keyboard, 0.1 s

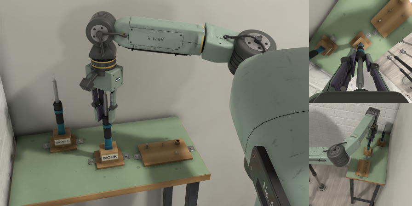R -121 531 809, 0 100 0, 87 0 -50, 23. Base. Camera 692, 1 52 85, 100 -2 0

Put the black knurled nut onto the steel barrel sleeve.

> d1 e11 x3
